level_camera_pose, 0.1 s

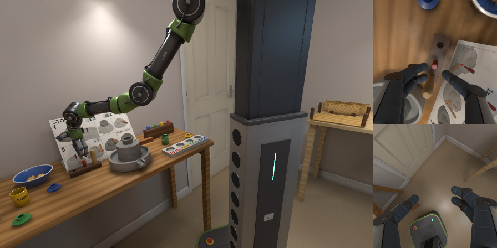R 482 261 1252, 4 86 50, 100 1 -8, 64, tips 0 -41 145, 12 40 147, -12 40 146. L -568 412 846, 7 100 -6, -79 9 61, 27, tips 0 22 145, 12 -22 147, -12 -21 146. Base. Camera 511, -2 31 95, 100 6 0
R620565563504586550600501492064t500500500i500500500m500500500 L358603461507600494421509561027t500500500i500500500m500500500 B500500500

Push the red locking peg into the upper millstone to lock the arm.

R621565563503586550600501492064m500501500 L358604461507600494421509561028t500501500i500499499m500499500
